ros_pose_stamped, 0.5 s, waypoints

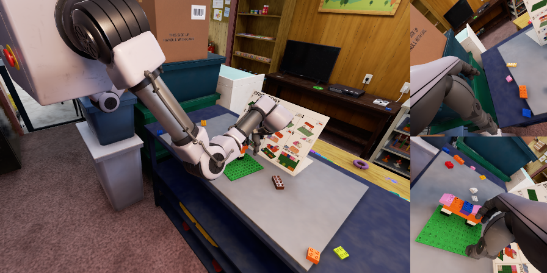R 520 -316 147, 2 -1 -100, 51 86 0, 58, tips 14 10 124, 24 83 125, 5 83 125, -11 40 65, -27 38 59. L 470 275 352, 0 0 -100, -100 0 0, 96, tips 15 12 123, 26 -105 124, 5 -106 125, -16 -106 122, -40 -102 103. Base. Camera -163 -605 642, 66 53 -53, 65 -76 5
right_pose: {position: {x: 0.5205, y: -0.3157, z: 0.1471}, orientation: {x: 0.262, y: 0.965, z: -0.001, w: 0.009}}
right_gripper: {position: 0.0584}
right_thumb: {thumb_x: 0.0144, thumb_y: 0.0099, thumb_z: 0.1245}
right_index: {index_x: 0.0238, index_y: 0.0832, index_z: 0.1253}
right_middle: {middle_x: 0.0050, middle_y: 0.0834, middle_z: 0.1254}
right_ring: {ring_x: -0.0113, ring_y: 0.0399, ring_z: 0.0654}
right_little: {little_x: -0.0271, little_y: 0.0379, little_z: 0.0587}
left_pose: {position: {x: 0.4696, y: 0.2748, z: 0.3523}, orientation: {x: 0.707, y: -0.707, z: 0.000, w: 0.001}}
left_gripper: {position: 0.0960}
left_thumb: {thumb_x: 0.0150, thumb_y: 0.0120, thumb_z: 0.1231}
left_index: {index_x: 0.0259, index_y: -0.1054, index_z: 0.1244}
left_middle: {middle_x: 0.0050, middle_y: -0.1062, middle_z: 0.1253}
left_ring: {ring_x: -0.0161, ring_y: -0.1063, ring_z: 0.1217}
left_little: {little_x: -0.0397, little_y: -0.1020, little_z: 0.1032}
base: {forward: 0.0000, left: 0.0000, turn_left: 0.000}

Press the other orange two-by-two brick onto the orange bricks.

right_pose: {position: {x: 0.4308, y: -0.4749, z: 0.1093}, orientation: {x: 0.447, y: 0.894, z: -0.001, w: 0.005}}
right_thumb: {thumb_x: 0.0145, thumb_y: 0.0103, thumb_z: 0.1243}
right_index: {index_x: 0.0236, index_y: 0.0829, index_z: 0.1253}
right_middle: {middle_x: 0.0050, middle_y: 0.0839, middle_z: 0.1253}
right_ring: {ring_x: -0.0116, ring_y: 0.0396, ring_z: 0.0648}
right_little: {little_x: -0.0272, little_y: 0.0378, little_z: 0.0594}
left_pose: {position: {x: 0.4698, y: 0.2749, z: 0.3523}, orientation: {x: 0.707, y: -0.707, z: 0.000, w: 0.000}}
base: {forward: 0.0001, left: 0.0002, turn_left: 0.000}
